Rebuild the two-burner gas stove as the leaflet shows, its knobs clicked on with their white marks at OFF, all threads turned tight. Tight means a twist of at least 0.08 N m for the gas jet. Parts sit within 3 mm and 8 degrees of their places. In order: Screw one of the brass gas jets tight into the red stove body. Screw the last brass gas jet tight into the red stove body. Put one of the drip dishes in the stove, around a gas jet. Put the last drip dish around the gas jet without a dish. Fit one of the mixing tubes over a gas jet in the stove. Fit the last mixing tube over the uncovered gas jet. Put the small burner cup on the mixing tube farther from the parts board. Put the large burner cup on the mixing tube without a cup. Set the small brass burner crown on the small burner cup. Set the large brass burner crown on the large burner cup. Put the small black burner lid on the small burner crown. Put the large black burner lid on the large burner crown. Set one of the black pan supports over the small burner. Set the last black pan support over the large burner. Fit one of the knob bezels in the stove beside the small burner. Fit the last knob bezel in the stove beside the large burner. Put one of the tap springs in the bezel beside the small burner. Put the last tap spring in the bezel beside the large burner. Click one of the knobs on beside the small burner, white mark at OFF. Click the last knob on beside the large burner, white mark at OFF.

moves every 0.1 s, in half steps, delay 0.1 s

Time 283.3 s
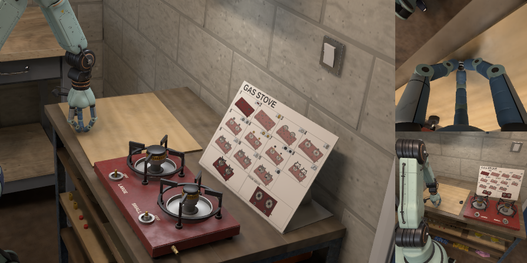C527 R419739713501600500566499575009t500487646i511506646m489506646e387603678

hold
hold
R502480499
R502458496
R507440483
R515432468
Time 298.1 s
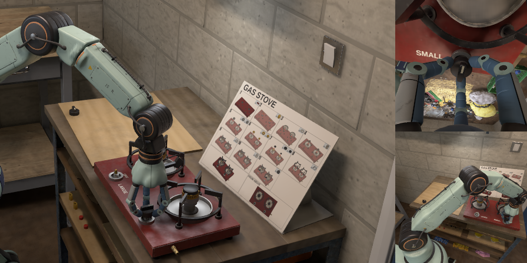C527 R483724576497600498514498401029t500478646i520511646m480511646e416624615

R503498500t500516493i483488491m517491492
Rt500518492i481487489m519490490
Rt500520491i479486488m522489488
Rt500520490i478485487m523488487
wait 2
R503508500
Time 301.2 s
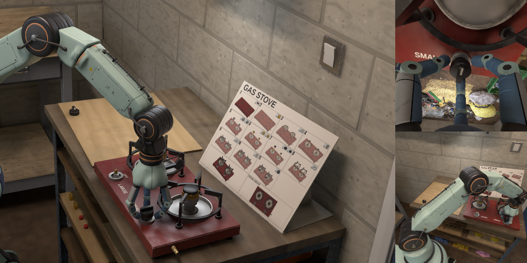C527 R483725576498600498514498401045t500469646i526515646m473515646e417624615

hold
hold
hold
Ri500500501m500500501
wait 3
R500478500
R498456504
R489440520500496500500
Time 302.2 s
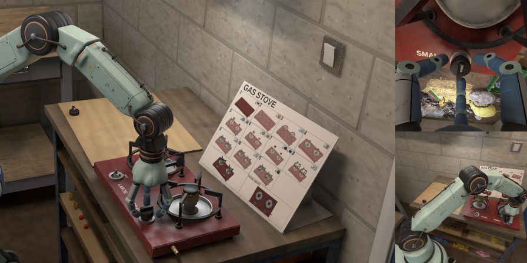C527 R483720576498600498514498401047t500468646i527516647m472516647e415622616

R480436541501492502500
R470442566501486502500
R461454587501480502500
R456468596501474502500
R456482599501468502500
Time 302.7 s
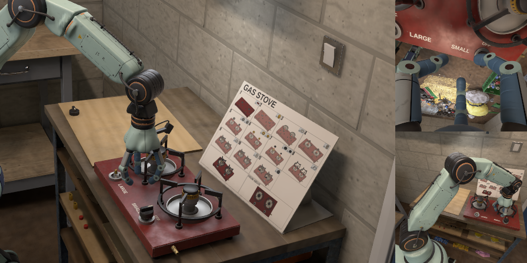C527 R474706595498600498530498404047t500468646i527516647m472516647e404607628

R455490600501460502500
R455494600501452502500
R455498600503446500500
R453500602504442502500
R455500600503442503500
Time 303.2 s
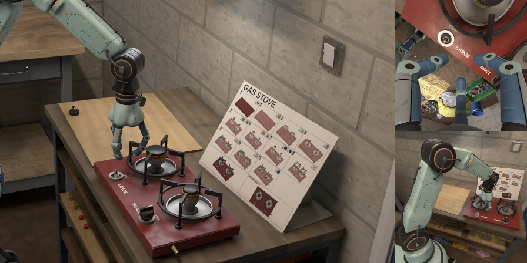C527 R462705623499600498570499428047t500468646i527516647m472516647e391596641

R456500599503440503500
R455500600504440502500
R453500602503440500500
R453500602503440500500
R455500603504440502500
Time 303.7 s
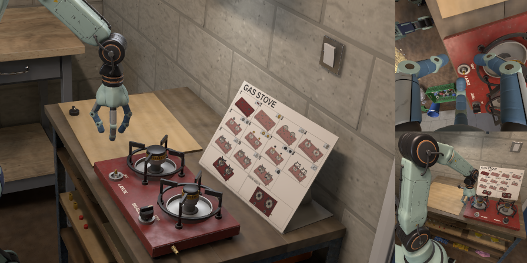C527 R449705651499600498597500478047t500468646i527516647m472516647e380591650

R455500600503440503500
R455500600501438502500
R455498600503440500500
R455500600504440502500
R456500602504440502500
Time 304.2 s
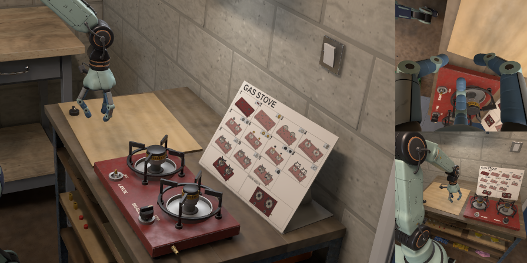C527 R437705679500600498594501535047t500468646i527516647m472516647e373590655

R455500603503440500500
R456500602503440500500
R455500603503440503500
R455500603503440503500i501500500
R456502602503440500500
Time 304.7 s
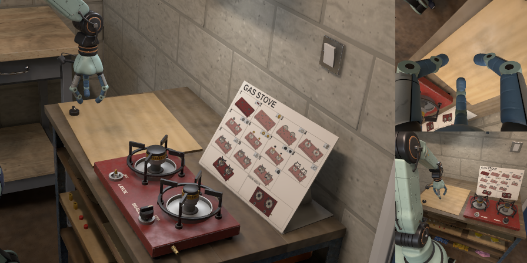C527 R424705707500600499560501580047t500468646i527516647m472516647e372591661

R455506603503442500500
R456512599503448500500
R456520599503454500500
R458532598501460502500
R461548587501468502500
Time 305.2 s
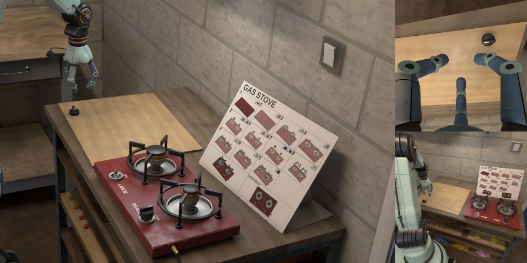C527 R412709735501600499516501599048t500468646i528516647m472516647e375596675

R468562573503476500500
R478576554503482500500
R488580532503488500500
R496566517
R500544506
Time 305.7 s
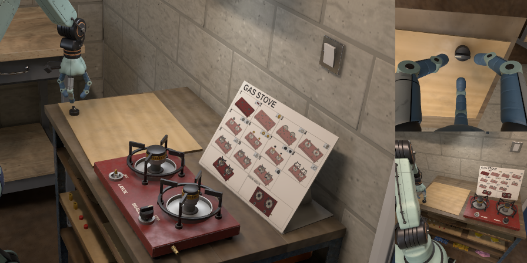C527 R406728747501600500500500600048t500468646i528516647m472516647e379605691

R500524500
R500506500500500500500
R500500500
hold
R502504499
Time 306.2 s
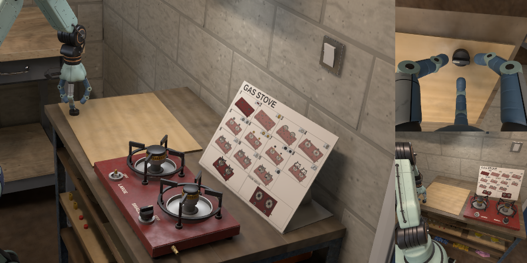C527 R406731748500600500500500600048t500468646i528516647m472516647e380607692

R502516499
R500530500
R500536500
R501532502
R500518500
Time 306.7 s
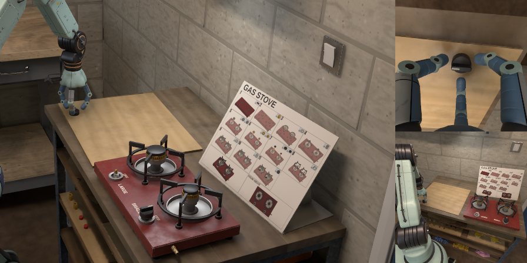C527 R407738748500600500500500600048t500468646i528516647m472516647e382610696

R500506500
hold
hold
Rt500504501i495497500m505497500
hold
Rt500505500i495497500m505497500
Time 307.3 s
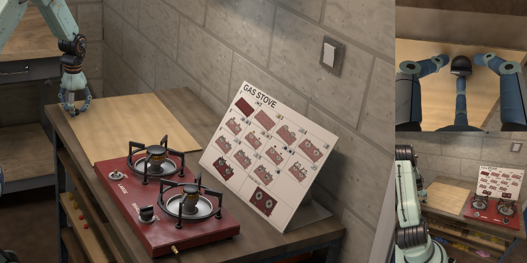C527 R407739748500600500500500600041t500471647i525514647m476514647e382611696

Rt500506500i495497500m505497500
Rt500506500i495497500m505497500
Rt500506500i495497500m505497500
Rt500505498i494496497m507496497
Rt500512494i484491491m516491491
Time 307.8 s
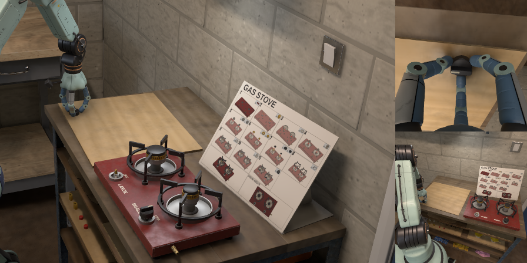C527 R407739748500600500500500600032t500476648i521512648m479512648e382611696

Rt500519490i476486485m524486485
Rt500520490i476486485m524486485
Ri476486486
hold
hold
R500486500i477486486m524488486
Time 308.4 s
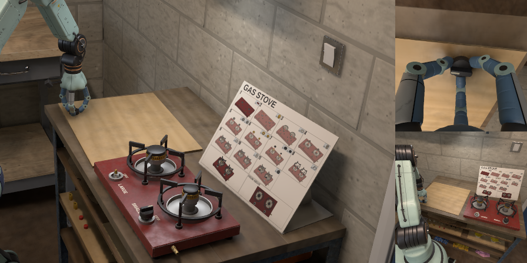C527 R407739748500600500500500600029t500478646i520512646m481510646e382611696

R500474500
R500464497
R502458496500502500500
R503454492500506500500
R505456488500510500500
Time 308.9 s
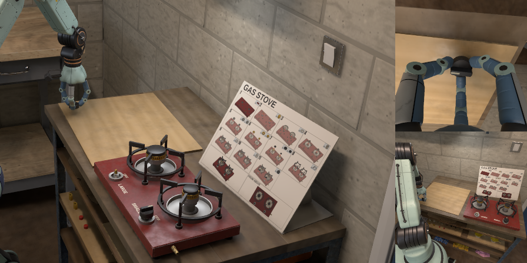C527 R407730747501600500501500600029t500478646i520512646m481511646e379605690

R507460483500514500500
R509462479498518501500
R512464474498522501500
R513468470500526500500
R515472466500532500500
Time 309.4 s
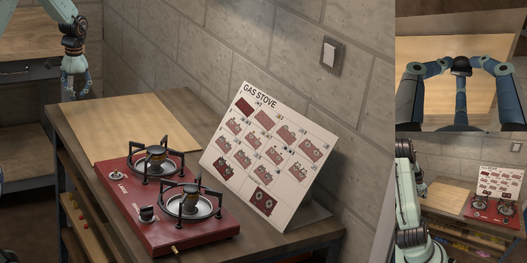C527 R409719741500600500518500598029t500478646i520512646m481511646e377599682

R515474463500536500500
R517478461500540500500
R519482457498546501500
R520486456498550501500
R520486456500554500500
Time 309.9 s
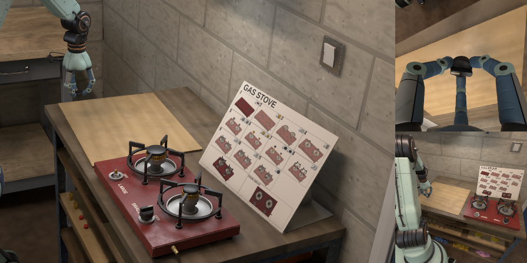C527 R414713730500600501554499584029t500478646i520512646m481511646e376595673

R519488455500558500500i477485486
R520492453498560501500
R520496453498560501500
R520496453499560498500
R520496453499560498500
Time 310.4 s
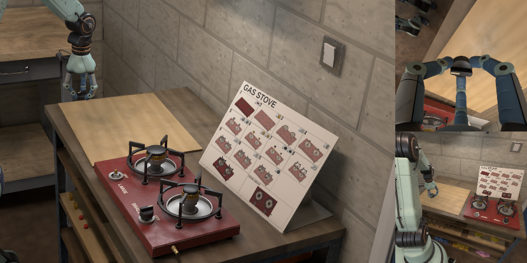C527 R419711717500600501591500542029t500478646i520511646m481511646e374593666

R520498453500560500500
R519500452498560501500
R520500453498560501500
R520500453500560500500
R519500455500560500500
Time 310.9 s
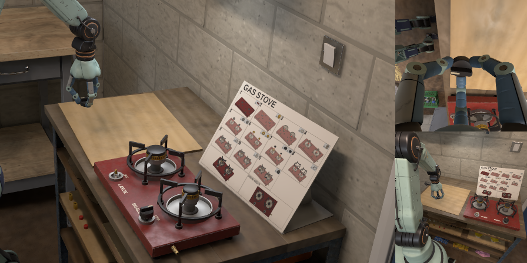C527 R425710704500600501599500485029t500478646i520511646m481511646e374591661

R519500455497560500500
R520500453497560500500
R520500453500558500500
R520500453500558500500
R520500453500560500500
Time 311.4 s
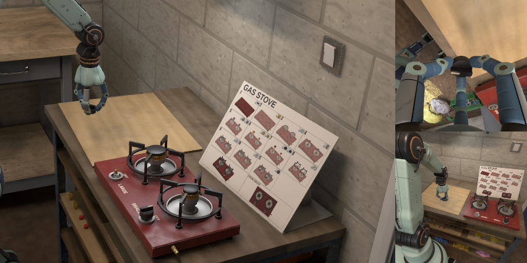C527 R430711691500600501575501434029t500478646i520511646m481511646e374590658

R520500453498560501500
R520500453498560501500
R520500453497560500500
R520500453499560498500
R520500453500560500500
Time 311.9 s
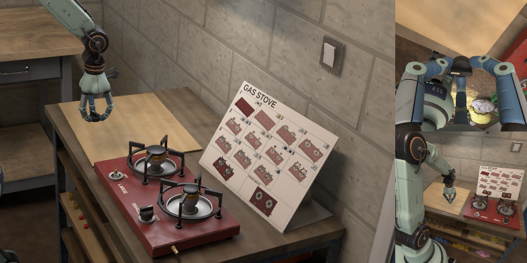C527 R436711678500600501526501403029t500478646i520511646m481511646e375590655

R520500453498560501500
R519500455498560501500
R519500455498560501500
R520500453497560500500
R520500453497558500500
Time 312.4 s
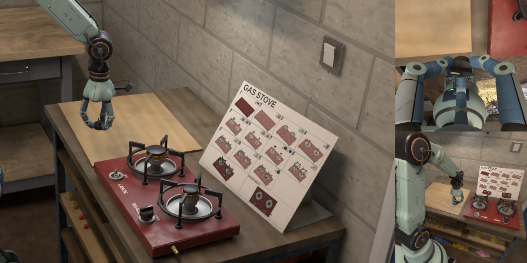C527 R441711665499600501468501405029t500478646i520511646m481511646e378591652

R520500453500560500500
R520502453500560500500
R520502453498558501500
R520502453498554501500
R520502453497550500500
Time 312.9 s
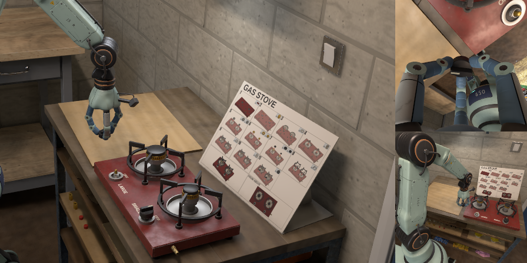C527 R447711652499600502422500437029t500478646i520511646m481511646e381592649

R520502453497544500500
R520504453500542500500
R520506453500536500500
R519508452498532501500
R519508455498528501500
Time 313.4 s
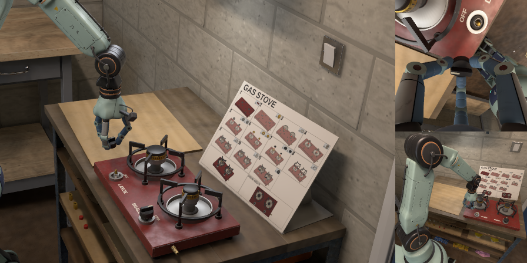C527 R452712639499600502404500472029t500478646i520511646m481511646e387594645

R519510455499524498500
R518512460499518498500
R515516466500514500500
R512520471498510501500
R509520479
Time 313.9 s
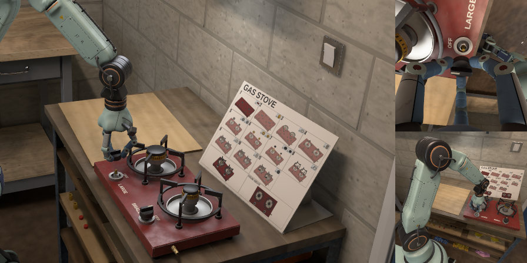C527 R457716628499600502400499491029t500478646i520511646m481511646e393598641

R504520489499502498500
R500520497
R500514500
R500504500
hold
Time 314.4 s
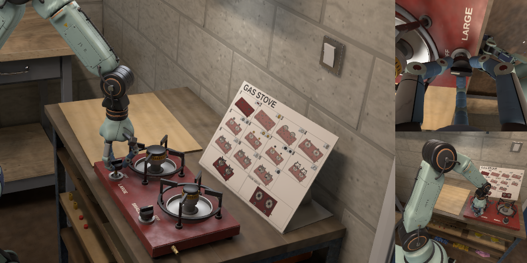C527 R458720626499600501400499493029t500478646i520511646m481511646e396599641

hold
R500506500501498502500
R500514500501496504500
R502516499
R500514500
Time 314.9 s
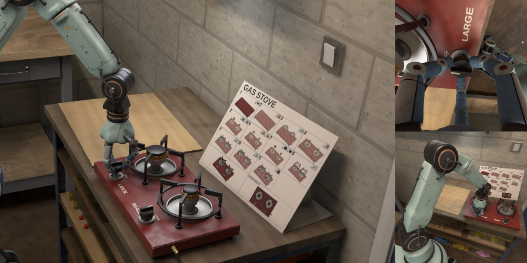C527 R458722625497600501400498491029t500478646i520511646m481511646e398601640

R498508501
R500508500i477485487m522487488
R500508500
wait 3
R501508502
hold
R498508501
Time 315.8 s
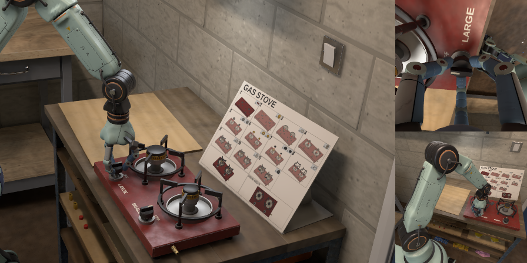C527 R458723625498600501400498491029t500478646i521511646m482511646e398601640

hold
R497508500
R499508498i476487486m521487488
R500508497
R502508499
hold
